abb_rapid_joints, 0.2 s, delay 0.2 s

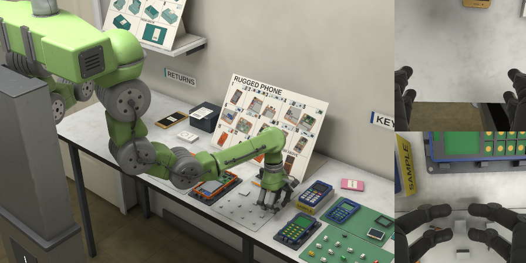R joints 21 3 39 55 136 115 -60, 505 -389 19, 0 -10 -99, -100 0 0, 19, tips 18 -18 130, 18 17 130, -18 17 130, -18 -18 131. L joints 19 0 76 29 130 134 -159, 532 356 164, 0 0 -100, 0 -100 0, 126, tips 18 74 147, 18 -74 147, -18 -74 147, -18 74 147. Torso joints 778. Base. Camera -617 -1088 1077, 63 59 -50, 66 -75 -3
T_ROB_R: MoveAbsJ [21.4,2.5,38.9,55.2,136.1,115.5,-60.2], vmax, fine, tool0;
T_ROB_R: g_MoveTo 19.0;
T_ROB_R: Set_thumb [18.4,-17.6,130.3];
T_ROB_R: Set_index [18.4,17.3,130.1];
T_ROB_R: Set_middle [-18.4,17.4,130.1];
T_ROB_R: Set_ring [-18.4,-17.9,130.9];
T_ROB_L: MoveAbsJ [19.5,0.4,76.0,29.4,130.2,134.1,-159.2], vmax, fine, tool0;
T_ROB_L: g_MoveTo 126.1;
T_ROB_L: Set_thumb [18.4,74.0,146.6];
T_ROB_L: Set_index [18.4,-74.1,146.5];
T_ROB_L: Set_middle [-18.4,-74.1,146.5];
T_ROB_L: Set_ring [-18.4,74.1,146.5];
Set_torso [778.2];
Set_base [0.0,0.0,0.0];

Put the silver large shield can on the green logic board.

T_ROB_R: MoveAbsJ [21.3,3.5,36.9,54.5,137.3,113.2,-58.0], vmax, fine, tool0;
T_ROB_R: g_MoveTo 11.4;
T_ROB_R: Set_thumb [18.4,-12.6,131.3];
T_ROB_R: Set_index [18.4,13.3,131.1];
T_ROB_R: Set_middle [-18.4,13.4,131.1];
T_ROB_R: Set_ring [-18.4,-12.9,130.9];
Set_base [-0.1,0.1,0.0];
